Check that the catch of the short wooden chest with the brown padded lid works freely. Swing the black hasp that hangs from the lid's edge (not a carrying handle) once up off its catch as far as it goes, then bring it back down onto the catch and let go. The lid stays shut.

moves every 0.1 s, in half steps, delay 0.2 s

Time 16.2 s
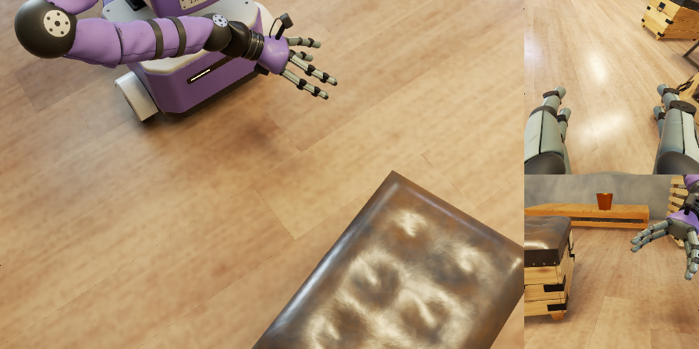C559 R511739457584554501518474405126t518426647i518574647m482574647r482426647e399659421

hold
R498498489501504502500t500506500i500494500m500494500r500506500
R495498472504510502500t500512500i500489500m500489500r500511500
R494496451507516503500t500511500i500489500m500489500r500511500
R488496433508522504500t500509499i500490499m500490499r500510499
R486498418509526506500t500506500i500489500m500489500r500511500
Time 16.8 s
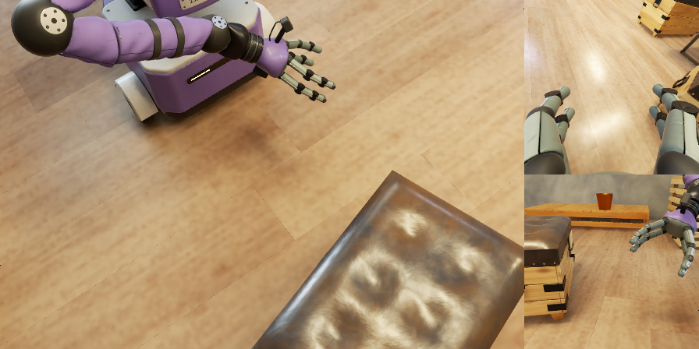C559 R510738451583555497511477403110t518437647i518563647m482563647r482437647e397657421

R486500411509528506500t500505500i500489500m500489500r500511500
R486502408509530506500t500505500i500488500m500488500r500512500
R488504407512530507500t500507500i500489500m500489500r500511500
R487508405512528507500t500508500i500489500m500489500r500511500
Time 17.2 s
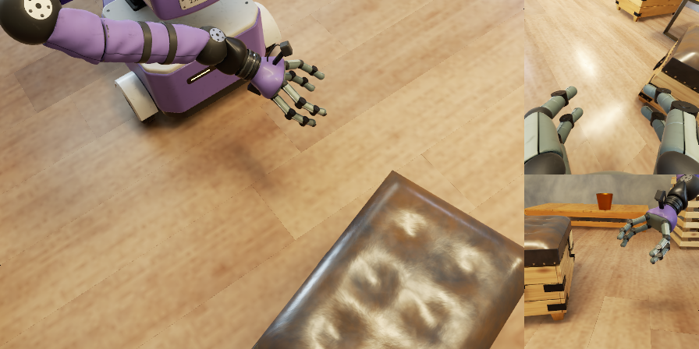C559 R507738431579560484492484402090t518444647i518550647m482550647r482450647e394650422

R486510408509528506500t500508500i500488500m500488500r500512500
R486512408509528506500t500509500i500489500m500489500r500511500
R486514408509528506500t500509500i500495500m500495500r500505500
R486518408509526506500t500509500i500496500m500496500r500504500
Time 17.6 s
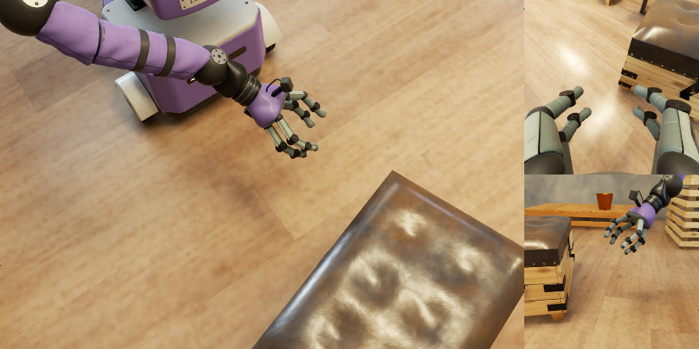C559 R503741410571565473471492405066t518454647i518537647m482537647r482463647e397645421

R486520408508524504500i500499500m500499500r500501500
R487522410506524506500t500507499i500486497m500486497r500514497
R487524412507524507500t500502500i500499500m500499500r500501500
R486528411508522504500t500505499i500494499m500494499r500506499
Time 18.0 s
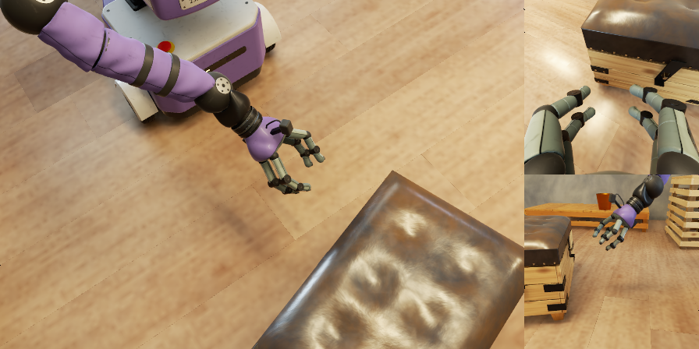C559 R500746389562570465454496411051t518464647i518531646m482531646r482469646e402643418

R486530411508520504500t500501500i500506501m500506501r500494501
R488528419506518506500
R490524432503514505500
R491520448502510503500
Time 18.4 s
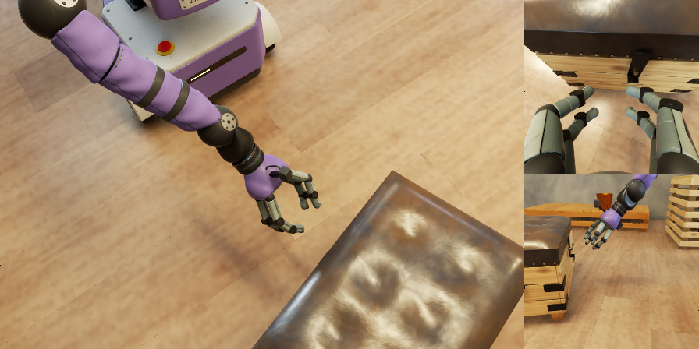C559 R497752370554574460441500419048t518467646i518531646m482531646r482469646e411644415

R494514463501506502500
R497508478500504500500
R498504489
hold
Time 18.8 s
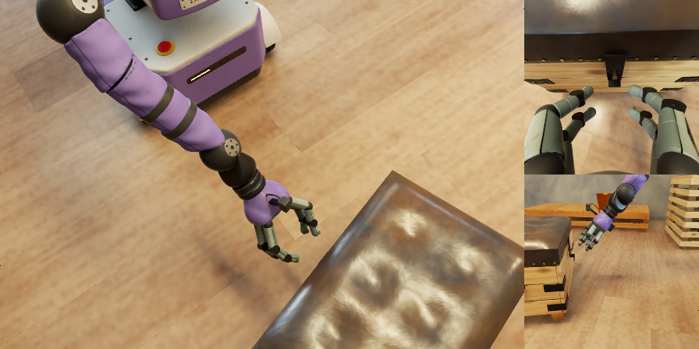C559 R495756361551575458437500423050t518467646i518533646m482533646r482467646e416646414

hold
R502504499i500499500m500499500
R504522495501500502500t500504500i500495500m500495500r500505500
R509540492
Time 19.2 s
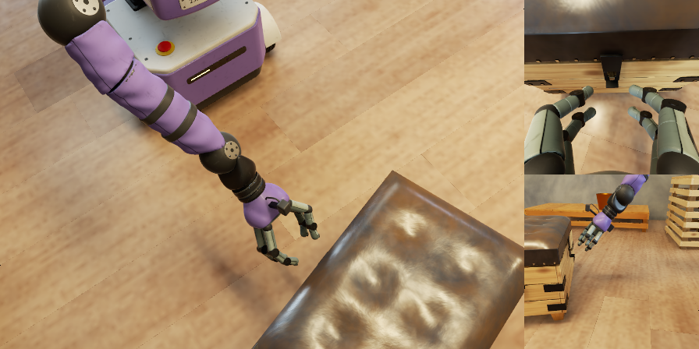C559 R495756361551575458436500423050t518467646i518533646m482533646r482467646e416646414

R515550487t500504500i500495500m500495500r500505500
R520550484501500502500i500496499m500496499r500504499
R520542484t500511498i500484496m500484496r500515496
R514528485t500502500i500497500m500497500r500503500
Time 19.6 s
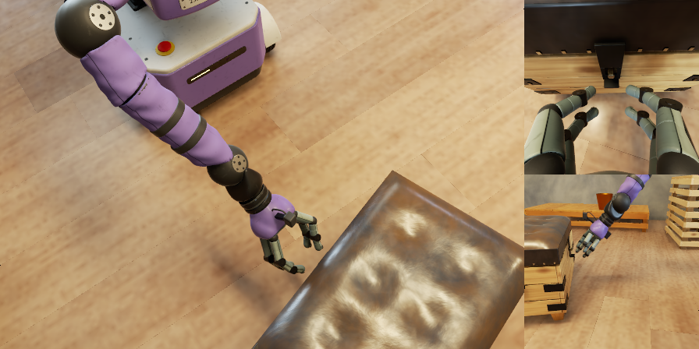C559 R499767358550576459437500423040t518471646i518527646m482527646r482472646e422655413

R510516490i500503501m500503501r500497501
R508508494i500508502m500508502
hold
hold
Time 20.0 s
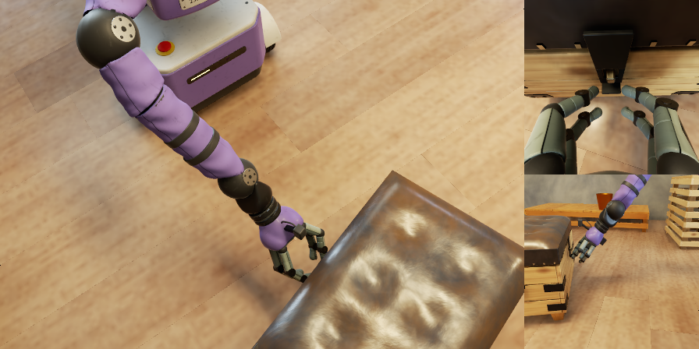C559 R501771355550576459437500423035t518474646i518525646m482525646r482475646e426660412

R500500500
hold
hold
hold
R502500499t500505500i500495500m500495500r500505500
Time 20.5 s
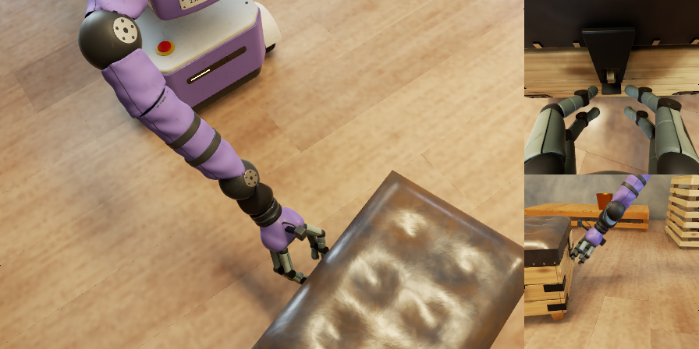C559 R501771355550576459437500423037t518473646i518527646m482527646r482473646e426660412

R502502499t500510500i500489500m500489500r500510500
Rt500511500i500489500m500489500r500511500
Rt500502500i500495499m500495499r500504499
R500500500t500504497i500492496m500494497r500506497
Rt500507497i500487495m500492496r500508496
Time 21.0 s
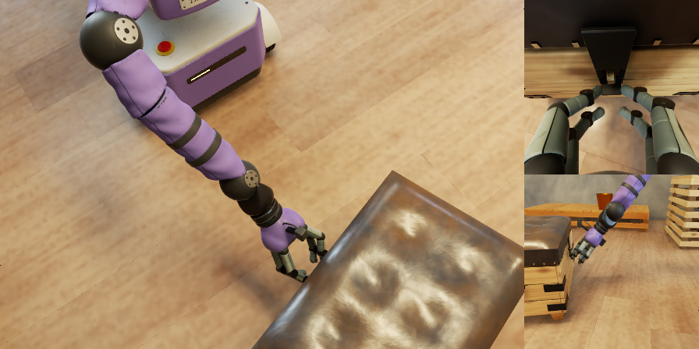C559 R501772355550576459437500423024t518480647i518521647m482517647r482482646e426661412

Rt500508497i500488496
Rt500509497i500487496m500494498r500507498
Rt500509497
Rr500502500
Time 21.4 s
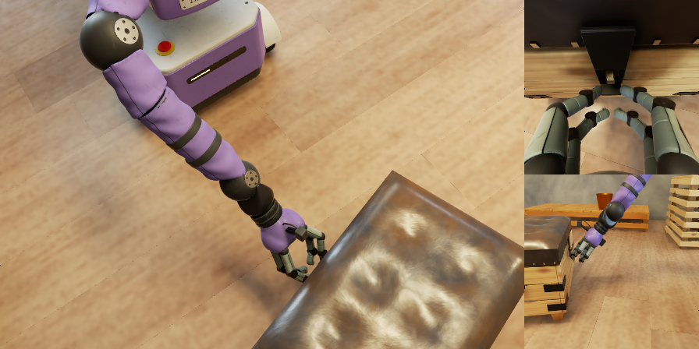C559 R501772355550576459436500423023t518480646i518520646m482509643r482490642e426661412

hold
R493498504501498502500
R488496511
R483494514501500502500
R478490517502500503500
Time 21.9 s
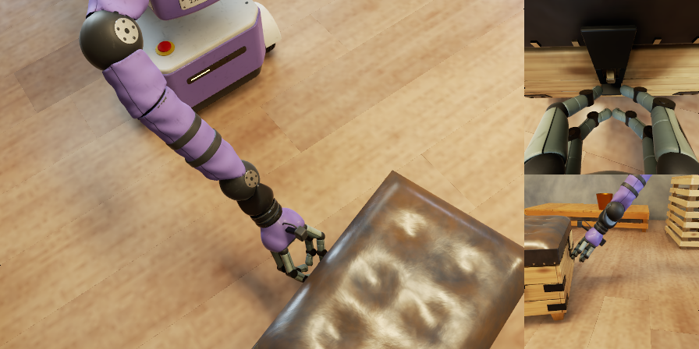C559 R501772356550577460437500422023t518481646i518520646m482508642r482492642e426660412

R475486520502500503500
R473480521504500502500
R471474522504500502500
R473470521502500503500
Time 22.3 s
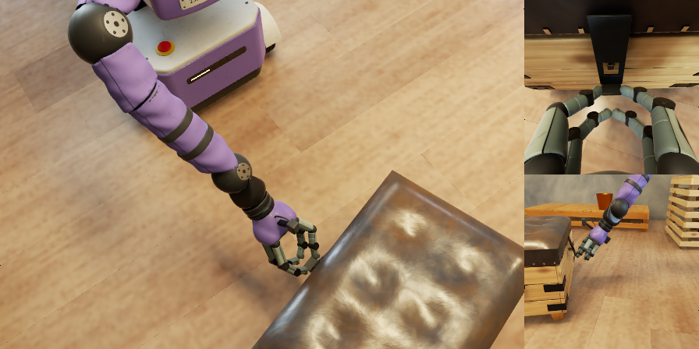C559 R496770359548578460437500422023t518481646i518520646m482508642r482492642e423656412

R476464518503500505500
R478458517503500505500
R481454515503500505500
R486452512
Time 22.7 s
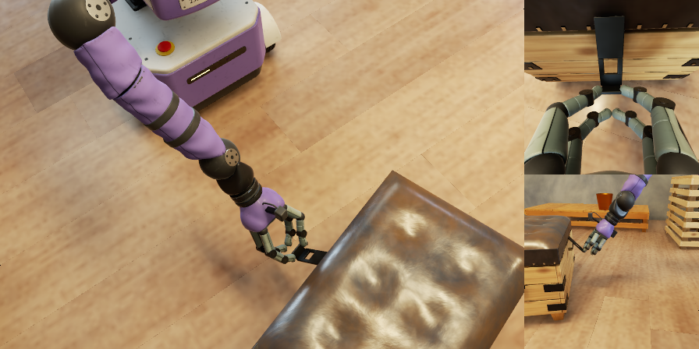C559 R490762364546581463437500422023t518480646i518520646m482508642r482492642e419643413

R492452506504500502500
R497452502505500504500
R500454500503500505500
R503458498502500503500
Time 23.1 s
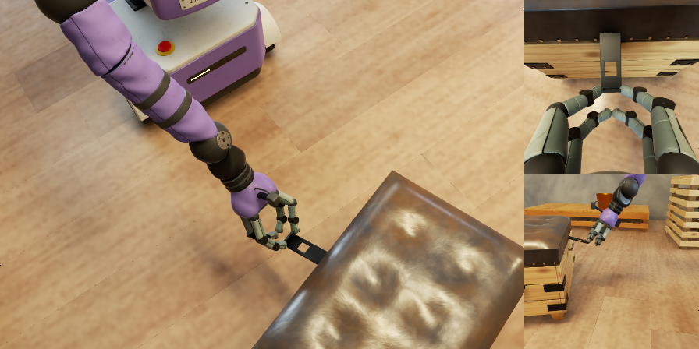C559 R487752367544583465437500423023t518480646i518519646m482508642r482492642e421630414

R507464496502500503500
R508470494
R507474493501500502500
R507480496
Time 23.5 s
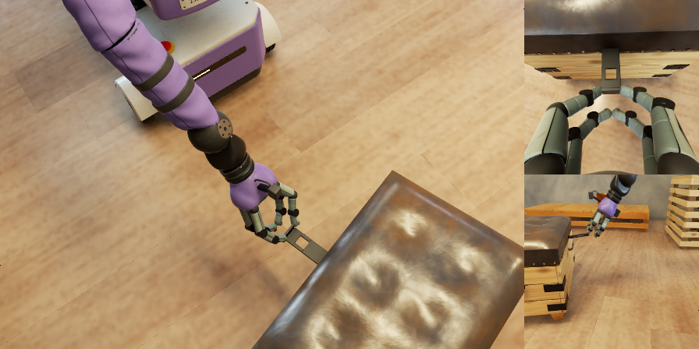C559 R488744366541584466437500423023t518480646i518519646m482508642r482492642e425622415

R505488497
hold
hold
R497504502
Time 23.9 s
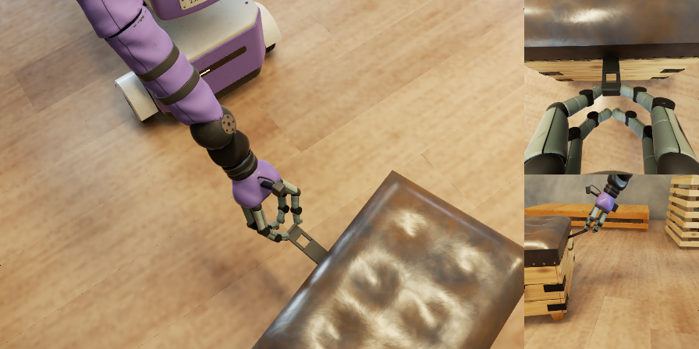C559 R489740365540585467437500423023t518480646i518520646m482508642r482492642e428618416

R493512504
R492522506499500498500
R490530507498500497500
R492534506498500497500
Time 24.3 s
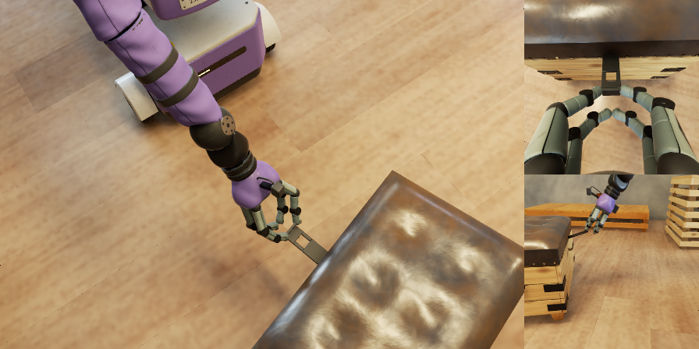C559 R488743366541585466437500423023t518480646i518519646m482508642r482492642e426621415

R493538504498500497500
R498542501498500497500
R502546499497500495500
R507548496497500495500
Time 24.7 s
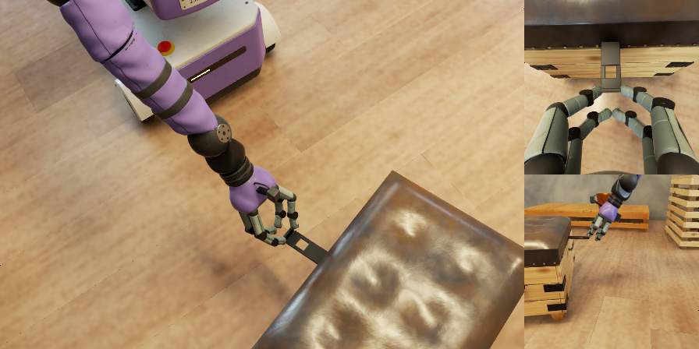C559 R487751367543583465437500423023t518480646i518519646m482508642r482492642e421631414

R512548489497500495500
R517546486
R520542484496500498500
R525536480495500496500
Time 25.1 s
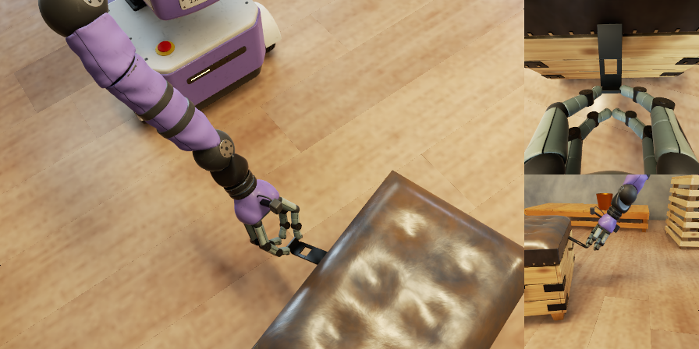C559 R490762365546581463437500422023t518480646i518519646m482508642r482492642e419644413

R527532479497500495500
R529526478497500495500
R529518478
R525512480498500497500
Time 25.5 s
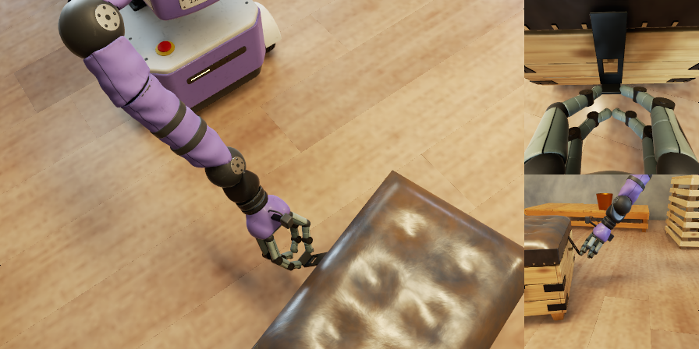C559 R496769360548578461437500422023t518480646i518519646m482508642r482492642e422655413

R522510483
R519506485497500499500
R517504489497500499500
R508500494
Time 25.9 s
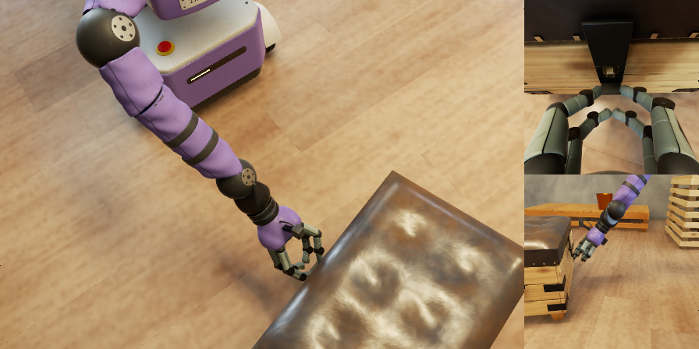C559 R501772356549577460437500422023t518480646i518519646m482508642r482492642e427660412

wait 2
R503500498t500507498i500490497
Rt500502499i500497499
R503498498t500499500i500501500m500501500r500499500
R502498499t500499500i500501500m500502500r500498500
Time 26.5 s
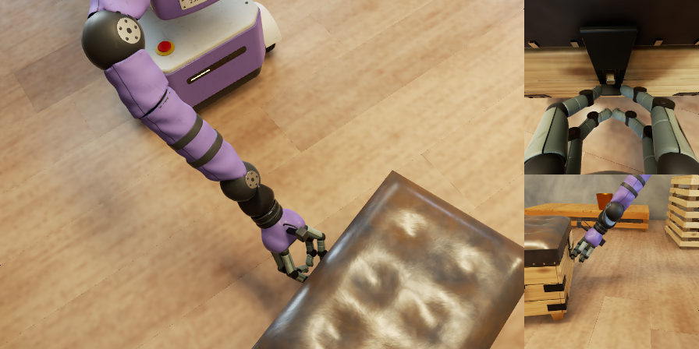C559 R502772355550577459437500422023t518480646i518520646m482508642r482492642e427660412

R500498500t500498500i500501500m500503500r500497500
R495496503t500497500i500502500m500503500r500497500
R486490512t500494500i500505500m500509501r500491501
R475480520501500502500t500489500i500511500m500518503r500482503
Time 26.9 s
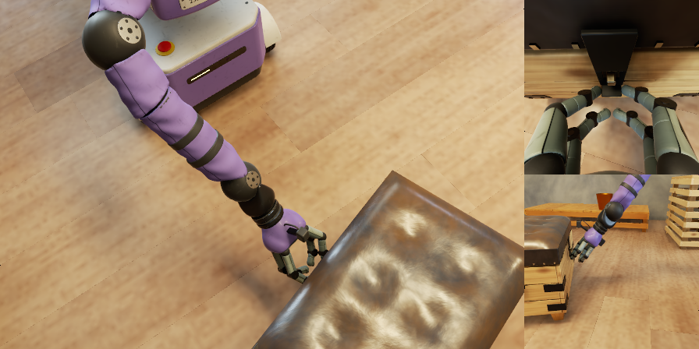C559 R502772355550577459437500422028t518478646i518522647m482510642r482490642e427660412

R461462531504500502500t500488501i500512500m500521504r500479504
R452448540505500504500m500517503r500483503
R449436539503500505500m500510501r500490501
R454430536503500505500t500499500i500502500
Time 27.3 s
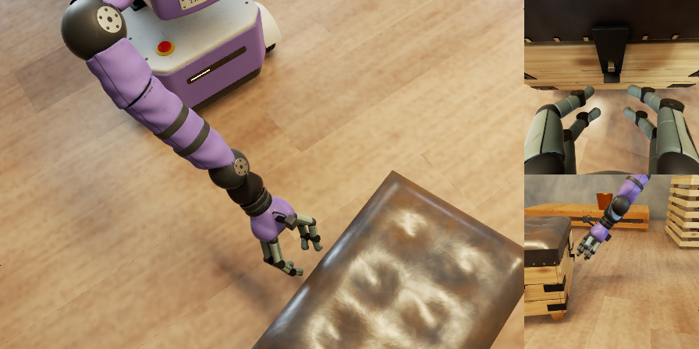C559 R495766360549578460437500422050t518466647i518532647m482528646r482472646e421654412

R466434528505500504500m500503500
R479446519r500499500
R488464511r500499500
R493480504501500502500
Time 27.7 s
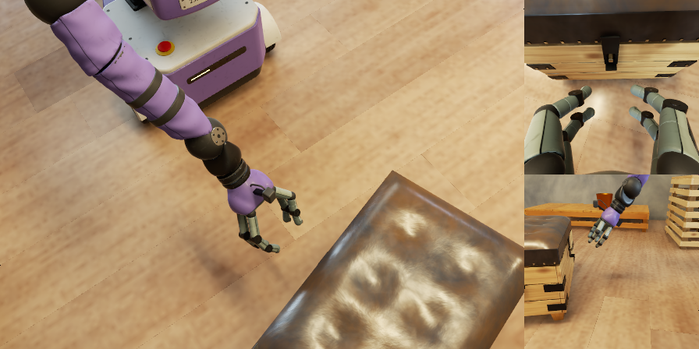C559 R486750368546580462437500423055t518464647i518535647m482535646r482465646e413633415

R498492501
hold
hold
hold
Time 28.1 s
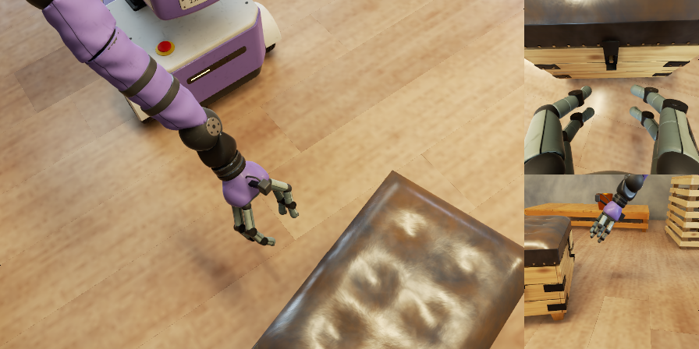C559 R485748369545581463437500423055t518464647i518535647m482535646r482465646e414630416

hold
hold
hold
hold
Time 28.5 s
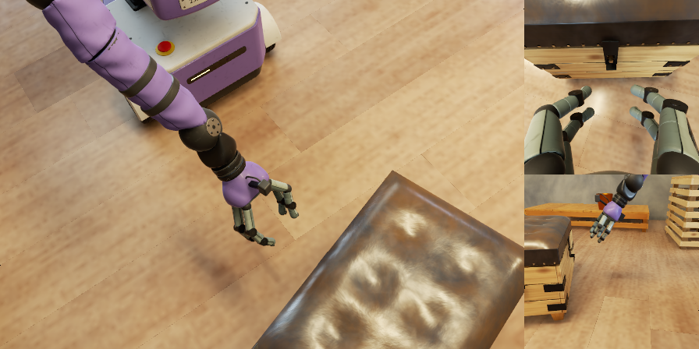C559 R485748369545581463437500423055t518464647i518535647m482535646r482465646e414630416

hold
hold
